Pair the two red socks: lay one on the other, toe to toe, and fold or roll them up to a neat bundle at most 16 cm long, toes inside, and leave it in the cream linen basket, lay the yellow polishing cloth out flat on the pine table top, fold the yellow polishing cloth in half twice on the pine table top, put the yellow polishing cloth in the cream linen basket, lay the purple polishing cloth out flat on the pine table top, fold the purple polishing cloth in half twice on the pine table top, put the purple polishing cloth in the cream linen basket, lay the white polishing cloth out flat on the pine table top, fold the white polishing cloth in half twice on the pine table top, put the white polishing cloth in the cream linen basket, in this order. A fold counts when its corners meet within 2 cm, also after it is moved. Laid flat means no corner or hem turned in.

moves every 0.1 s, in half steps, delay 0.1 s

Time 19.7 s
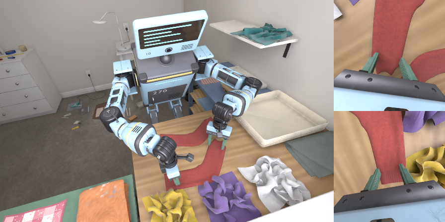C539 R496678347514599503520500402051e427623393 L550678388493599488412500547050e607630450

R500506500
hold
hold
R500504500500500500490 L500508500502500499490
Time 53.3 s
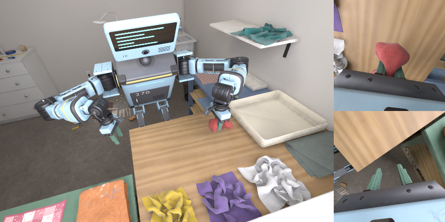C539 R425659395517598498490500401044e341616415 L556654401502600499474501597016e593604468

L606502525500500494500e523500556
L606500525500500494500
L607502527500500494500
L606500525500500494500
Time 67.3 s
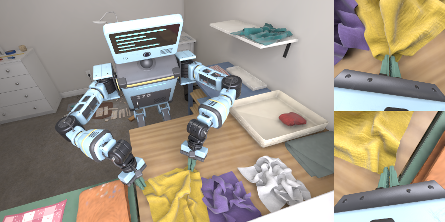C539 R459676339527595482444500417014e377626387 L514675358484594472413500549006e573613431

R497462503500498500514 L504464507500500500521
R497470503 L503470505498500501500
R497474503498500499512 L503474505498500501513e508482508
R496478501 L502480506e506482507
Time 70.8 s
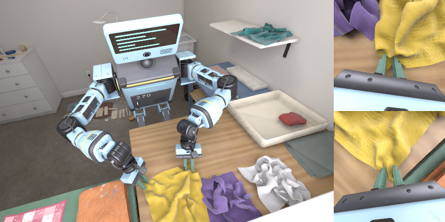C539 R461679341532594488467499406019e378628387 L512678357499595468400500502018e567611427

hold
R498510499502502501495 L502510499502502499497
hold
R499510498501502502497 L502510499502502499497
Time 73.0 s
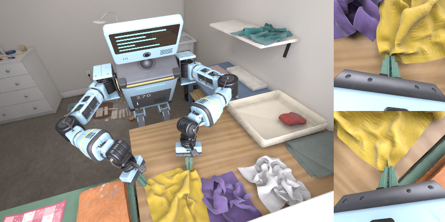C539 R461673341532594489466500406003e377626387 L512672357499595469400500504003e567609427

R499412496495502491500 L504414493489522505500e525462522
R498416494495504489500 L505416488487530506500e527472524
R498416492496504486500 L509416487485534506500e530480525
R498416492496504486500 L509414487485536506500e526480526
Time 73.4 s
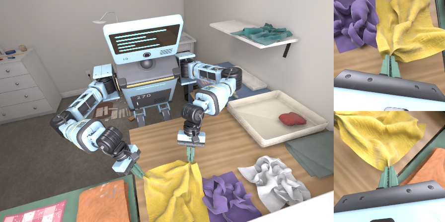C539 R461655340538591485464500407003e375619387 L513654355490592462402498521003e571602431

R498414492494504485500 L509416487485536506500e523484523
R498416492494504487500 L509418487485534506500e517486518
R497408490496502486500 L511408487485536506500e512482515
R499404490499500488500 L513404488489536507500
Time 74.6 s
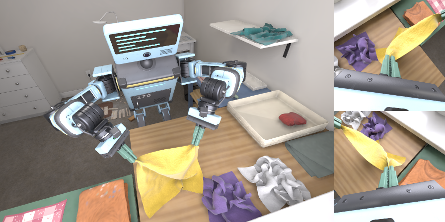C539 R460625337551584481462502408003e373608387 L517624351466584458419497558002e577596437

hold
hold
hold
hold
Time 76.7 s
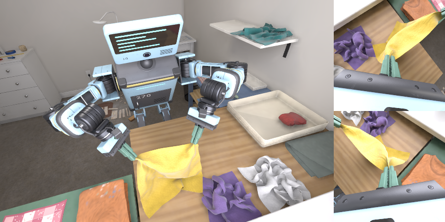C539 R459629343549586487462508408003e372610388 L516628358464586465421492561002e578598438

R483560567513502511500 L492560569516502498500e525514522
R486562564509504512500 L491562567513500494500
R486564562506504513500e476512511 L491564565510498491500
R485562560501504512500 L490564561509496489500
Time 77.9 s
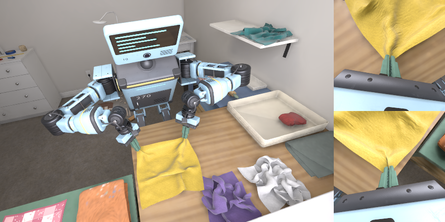C539 R449668385523597488450502413003e360621394 L509667401485597479415499552003e587605445

R486540556503502510500 L488538557506498492500
R487530551502502508500 L487530551507500494500
R486526547502500506500 L488526547505500497500
R487524545503500505500 L488524547506500498500
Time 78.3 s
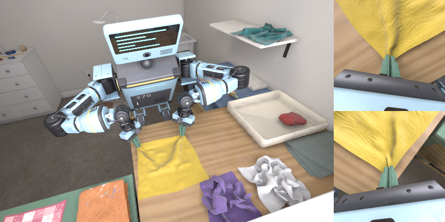C539 R446676397517598489449500414003e360625394 L507675412490598482414500551003e585608443

R490522540 L491522542506500498500
R492520531503500503500 L492520533
R495512518 L495512518
hold
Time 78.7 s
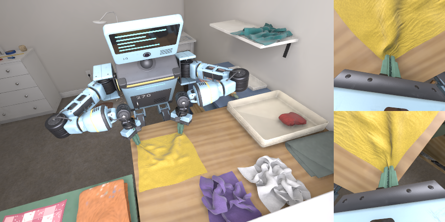C539 R445679403516598491449500414003e360627394 L505678419491598484414500551003e585611442

hold
L501506502502500499500
R497508503501500502511 L501506502502500499512
R493508504 L503506505
R489506505503500503521 L506506509502500499525
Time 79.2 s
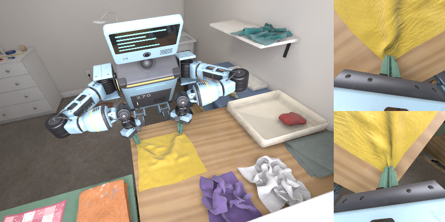C539 R445679404516598491449500414006e360627394 L505678419491598485414500551003e585611441

R487506506 L509506510
R487506506501500502513 L509506512503500497512
R488506508501500502500 L509506512
R489502505 L507502511
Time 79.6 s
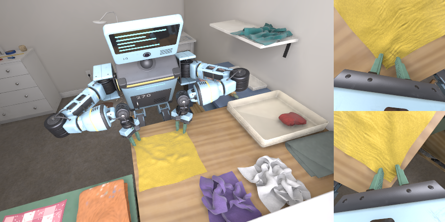C539 R442679405514599491449500414040e358627395 L507678422492599486414500551039e586610443

R492482500503498503500e496480499 L507484504502502499500
R496460493503496503500 L505462495504504499500
R507456486501484504500 L502456483503514497500
R513466480501472504500 L500466475503528497500
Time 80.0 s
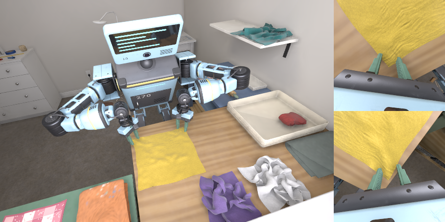C539 R441675405513599493450500413040e358624395 L508674422492599488415500552039e587608444

R516478475501466504500 L498478471503536497500e490480492
R518484476501462504500 L496484470501538498500
R519488478499462504500 L497486472501538498500
R517488477499462504503 L497488472501538498503
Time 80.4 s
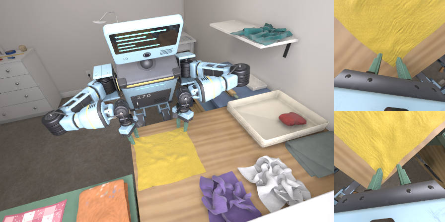C539 R444669400511599497472500404040e361621393 L507669417492599491430500571039e585604443

R517488477501462504500 L497488472501538498500
R517488477501462502500 L497488472503538495500
R517488479501462502500e518486491 L497488472503536495500
R517488477499464504500 L497490472501536498500
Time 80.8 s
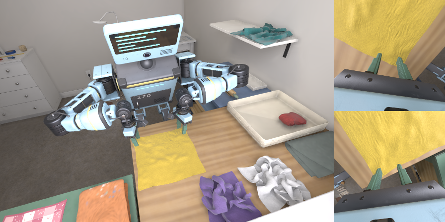C539 R448666395509600500504500400043e367618390 L507665410493600496456500590042e581603439

R514490482499470502500 L498492478502530499500
R511492487501478502500 L500494484502522499500
R504496493501488502500 L499496490499512498500
hold
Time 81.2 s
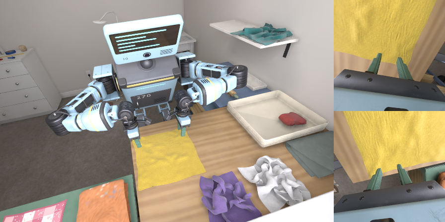C539 R450664391507600502523500403043e370617389 L506664406493600499473499596042e580603438

R500500500
hold
R500502500 L500502500500500500500e498492499
R499518504499500502500 L499518502501502498500
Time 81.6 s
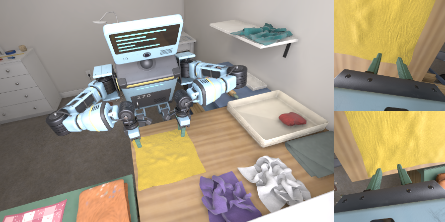C539 R451664391506600502525500403043e370617388 L506664405494600498475500597042e580603437

R498538509498502507500 L497536505502502493500
R501554510498502509500 L495554505502502491500
R501562510498502509500 L495562505502502491500
R500552508 L497552503
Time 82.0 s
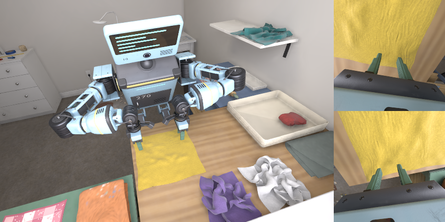C539 R450673393501600501524500403043e372621388 L505673406498600500477500597042e577605435

R498536507 L500536506
R497518526e499504502 L497518526
R493508550 L493506552
R492506569500500500497 L490506571
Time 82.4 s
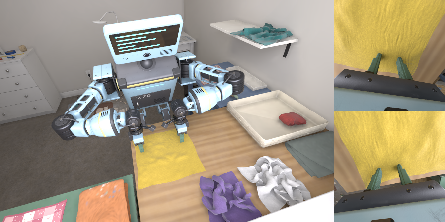C539 R450679397500600500523500403043e373624388 L505678410500600500477500597042e576609434

R488506578501500502490 L489506582502498499500e505498505
R486506580501498502490 L490506586e501496502
R488506580500498500490 L490506586
R491506573 L492506577500498500500
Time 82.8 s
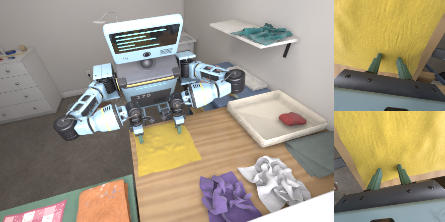C539 R448679413500600500524500403043e375625387 L502678426500600500476500597042e577608435

R493502558 L494502562
R495482528500498500505 L498480530
R499458496496500499511 L503458495497500497500
R507458463484502496500 L511460464484500494500
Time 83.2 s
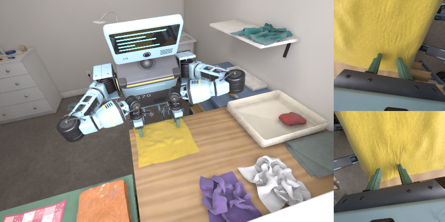C539 R447675421500600498525498403044e379624386 L502674435501600499475502597042e577606435

R511474441472502495500e503466497 L520474443473498491503e499466504
R515486432465500495500e508472498 L526486435466498489500
R515490432463500493500e508480500 L526490435465498487500
R515490432463502493500 L524490436465498487500
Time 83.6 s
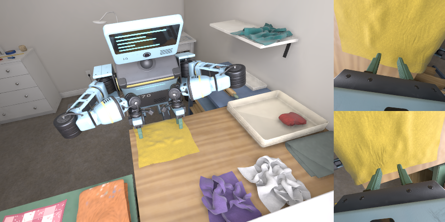C539 R449671409504598478524478405044e379619386 L506670424507597479475522594045e577601436

R513490432463502493504 L524490436465498487500
R513490432463502493500 L524490436465500487500
R513488432463502493500 L524488436465500487503
R515488432463502493500 L524488436466498489500
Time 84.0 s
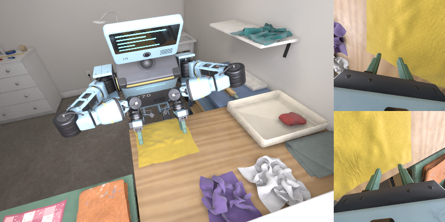C539 R452669395507588452521452415048e379618385 L511668410517588455478548585045e576599435

R513488434465502495500 L522488436466498489503e492496494
R513488434465502495500 L523488438465498487500e489496491
R512486437465500493503 L521486440466498489500e492502492
R511488449469500494500 L518490452473500491500
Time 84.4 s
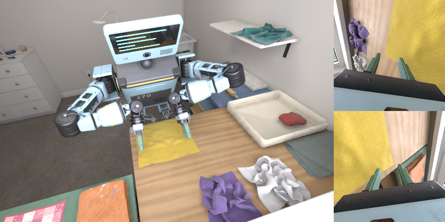C539 R455666380510572431517430430048e380617385 L516666396525571435482570569049e574599434

R509492462478500496500 L513492465479500493500
R505496480489500499500 L509496481488500495500
hold
L500500500
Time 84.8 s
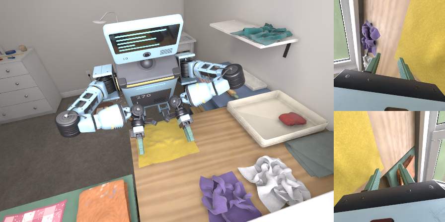C539 R456665373511562422516421440051e381617385 L518664389528561426485579560049e574600433

hold
B499500500
B493500500
B482500500
B468500500
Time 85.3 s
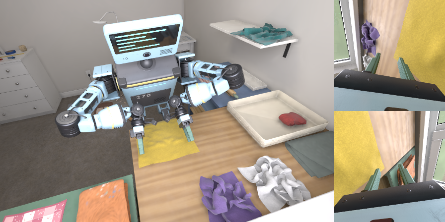C539 R456665375511562422516422440051e380617386 L518665391528562426485579560049e573600434

B456499500
B447499499
B441500499
B437500499
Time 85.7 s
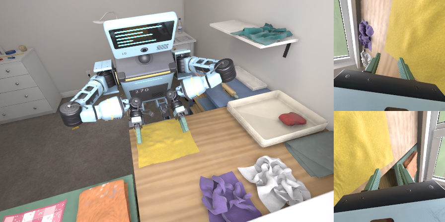C539 R449665397511562422516422440051e374617410 L512664413528561426485579560049e567600457

B437499500
B440499500
B446500500
B456500499
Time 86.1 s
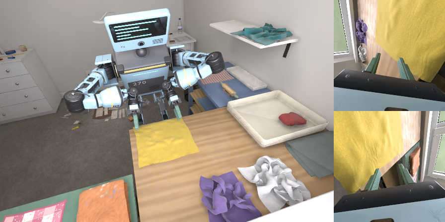C539 R443665421511562422516421440051e369617429 L505664436528561426485579560049e562600477

B466500500
B479500500
B491500500
R501502496500500500500
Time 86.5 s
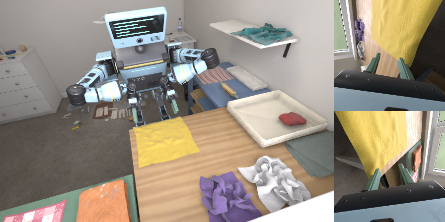C539 R440664433511561422515421440051e365617445 L502664449528561426485579560049e558600492

hold
hold
hold
hold
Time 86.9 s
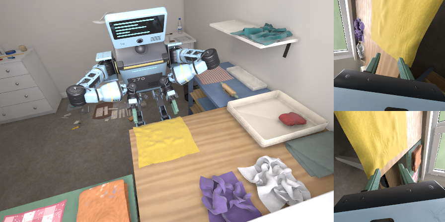C539 R440665433511561422515421440051e365617445 L502664449528561426485579560049e558600492

hold
R495514514491500498500 L498514515491500498500
R491528529480500495500 L494526531482500495500
R487542545473500493500 L490540546473500493500
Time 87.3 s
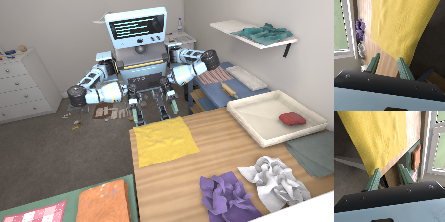C539 R439668436512556418514417446051e366621445 L502667452529556422487583555049e556604490

R486554547469500492500 L488550549467500492500
R494568522478500494500e534558503 L494564522476500494500e452572467
R503574489488502495500e518540505 L501570489489500497500e471550483
R510548466 L508546467496500499500e493520498
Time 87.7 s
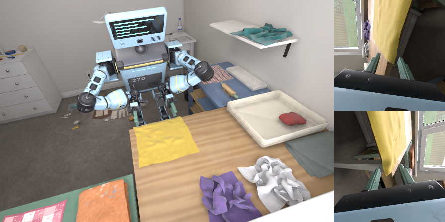C539 R438679441514542410510409460051e372631445 L501678457531541414490591540049e548616484

R510514460 L510514462e507494504
R506488476 L508490477
R501478498 L501480496
R498474509 L498476507
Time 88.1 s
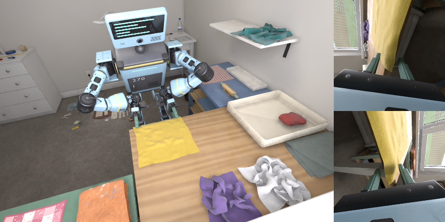C539 R439681435514541410510409460051e372631445 L502680452531540414490592539049e548616484

R497476511 L499476511
R497476511 L498478509
R498478507 L499482504
R499486504 L499488502
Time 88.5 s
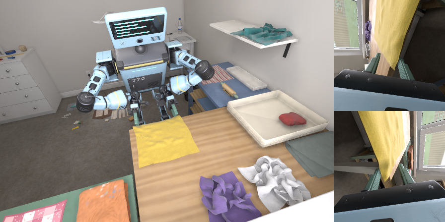C539 R439676438514541410510409460051e371630445 L502676453531540414490591539049e549614484

L500496500
R500500500
R499500498500500500460 L500500500500500500460
R500500500500500500460 L500500500500500500460
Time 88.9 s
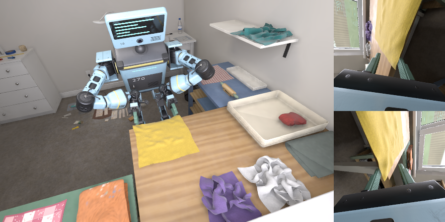C539 R438675438514541410510409460051e371629445 L502675453531540414490591539049e549613485

R500500500500500500460 L500500500500500500460
R500500500500500500464 L500500500500500500467
hold
hold
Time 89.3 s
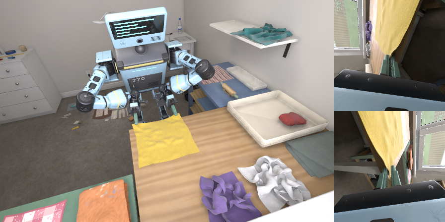C539 R438675438514541410510409460011e371629445 L502675453531540414490591539002e549613485

hold
hold
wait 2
R499488502509500504500 L499488502509500502500
R498474507520500505500e487468497 L498472507520498505500e518460514
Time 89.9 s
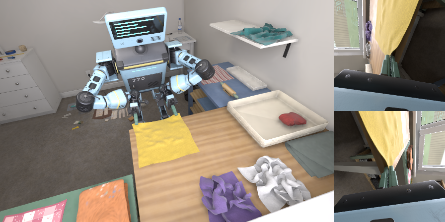C539 R438675438514541410510409460002e371629445 L502675453531540414490591539002e549613485

R497460513529500507500 L497460513529498509500e529444523
R496452518534500510500 L495452520536500509500e533438530
R495448526538498510500e480446501 L493450529538500509500
R493448535538498510500e488426501 L491450536538500510500
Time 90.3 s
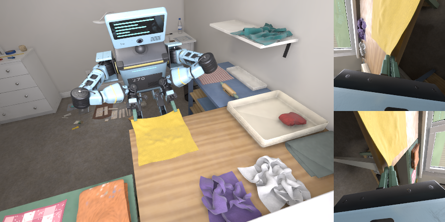C539 R438667440511558419514419444002e367621444 L501667456529558424486581556002e555603489

R489450542538500510500e495408505 L490450540538500510500
R486450547538500510500e492402510 L490450546538500510500
R484450550538500510500 L488448549538500509500
R486452547538500510500e486440516 L488452547538500509500
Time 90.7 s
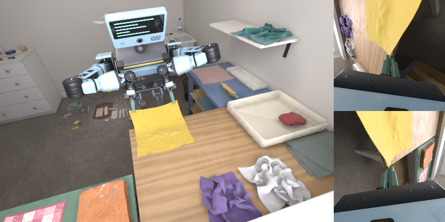C539 R436656449507578438520438424002e365603446 L499655465523579443481562576002e560591496

R488460540531500508500e487454514 L490460540531498508500
R493468527524502506500 L493470527524500506500
R501484496520502505500 L503482495520500505500
R510496460516500506500 L510496462516500504500
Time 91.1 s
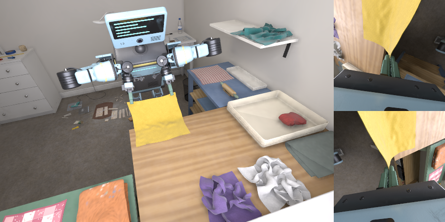C539 R434647457502591458522458412002e362593448 L496646473518591462478542588002e562586501

R517502433518500505500 L519504433518498504500
R520502420520500505500 L522504420520500505500
R518502429516500504500 L519502431518500504500
R513500449511500503500 L514500451511500503500
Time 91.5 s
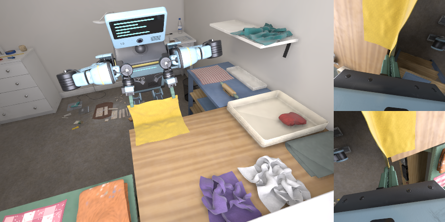C539 R437646445498596471523472407002e361596448 L500646461515596475476528593002e564590501

R508500475 L508500475
R502500493
L500500500500500500500
L500500500
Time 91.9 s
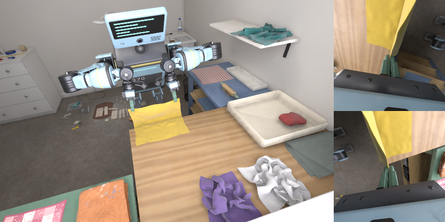C539 R438647438497597476524477406002e363598447 L502646454514597480476523594002e563591499

hold
hold
hold
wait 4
R507504481509500502500e508500498 L508504483509500502500
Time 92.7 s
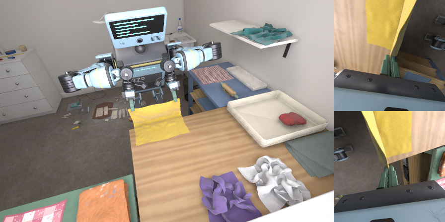C539 R438647438497597476524477406002e363598447 L501646454514597480476523594002e563591499

R514510461520500505500e523504494 L515510465518500504500e491508488
R521520440527500507500 L523522448527500507500e484516479
R525530431531500508500 L527532439531500508500
R523550432534500510500 L524548436534500510500
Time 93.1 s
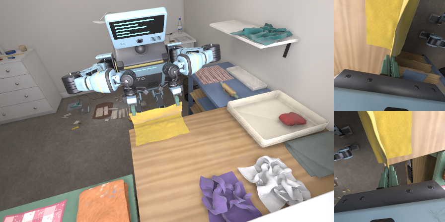C539 R442649429493599491524493403002e368599446 L505649446510599495476507597002e561593497

R518564435534498510500 L520564435533500508500
R515572440531500508500 L517572440531500508500
R514572444529500507500 L515572446529500507500
R512568453524500506500 L513566455524500506500
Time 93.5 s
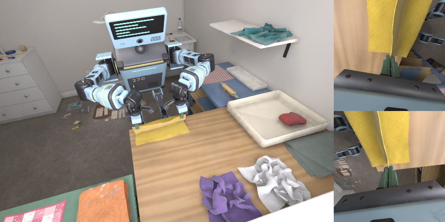C539 R445663415487598516524519405002e382608443 L509662432504598520476481595002e551604487

R510560460518500505500 L510558460519500503500
R508548469514500505500 L508548467513500503500
R506538478511500503500 L506538476511500501500
R503522487 L505520488
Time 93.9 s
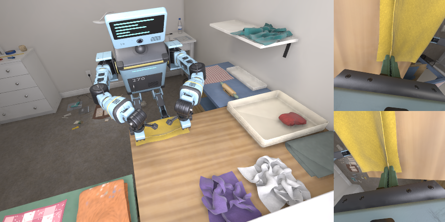C539 R447675407484594530523533408002e399617443 L511674424500594534477467592002e537614479

R501508496 L501506496
hold
hold
hold
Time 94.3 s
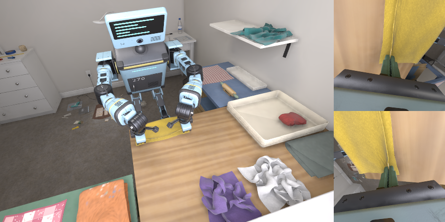C539 R447677406483594531523534409002e403619444 L511676423501594535477466591002e533616477

hold
R500500500500500500511 L501500502501500502511
hold
L500500500
hold
